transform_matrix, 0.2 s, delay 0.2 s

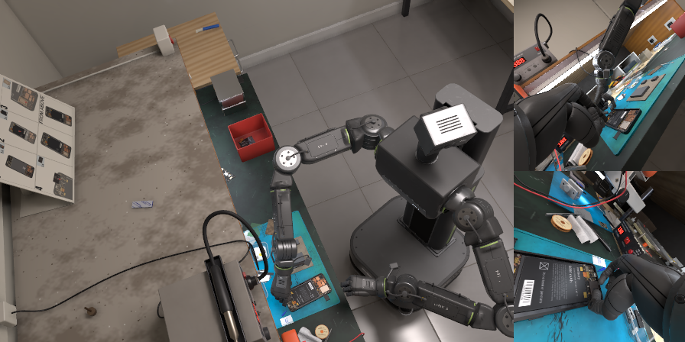R 630 -35 14, 6 5 -100, 79 61 8, 4, tips 15 27 90, 15 52 92, 6 36 62, -8 34 55, -18 33 50. L 467 80 82, 42 -45 -79, -54 57 -62, 0, tips 18 -37 68, 15 -38 104, 5 -37 63, -8 -34 56, -19 -32 50. Base. Camera 790 431 1657, -20 -48 -85, -78 61 -16
right matrix: -0.615 0.786 0.064 0.630 0.789 0.613 0.050 -0.035 0.000 0.081 -0.997 0.014; gripper: 0.004; thumb: 0.015 0.027 0.090; index: 0.015 0.052 0.092; middle: 0.006 0.036 0.062; ring: -0.008 0.034 0.055; little: -0.018 0.033 0.050
left matrix: -0.724 -0.544 0.424 0.467 -0.690 0.569 -0.448 0.080 0.002 -0.617 -0.787 0.082; gripper: 0.000; thumb: 0.018 -0.037 0.068; index: 0.015 -0.038 0.104; middle: 0.005 -0.037 0.063; ring: -0.008 -0.034 0.056; little: -0.019 -0.032 0.050
base: 0.000 0.000 0.000

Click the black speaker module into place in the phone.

right matrix: -0.676 0.734 0.063 0.631 0.737 0.674 0.060 -0.035 0.001 0.087 -0.996 -0.001; gripper: 0.005; thumb: 0.015 0.027 0.091; index: 0.015 0.051 0.091; middle: 0.006 0.036 0.061; ring: -0.008 0.034 0.056
left matrix: -0.724 -0.544 0.425 0.467 -0.690 0.569 -0.448 0.080 0.002 -0.617 -0.787 0.082
